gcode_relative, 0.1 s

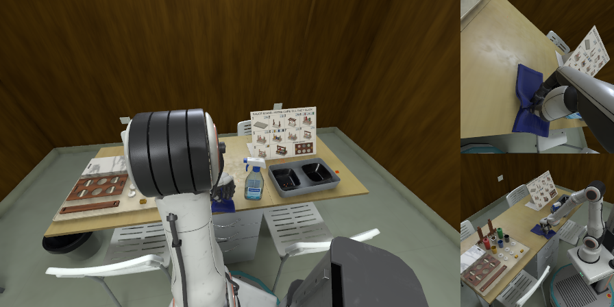R 220 -414 28, -16 -2 -99, 10 -99 1, 1, tips 20 54 177, 29 76 179, 6 75 179, -18 70 173, -39 73 155. Base. Head -68 39. Camera -29 77 754, 28 -72 -64, -93 -37 0

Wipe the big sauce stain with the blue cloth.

G91 G1 X11.1 Y-12.2 Z-0.1 A0.0 B0.0 C0.0 S0.0
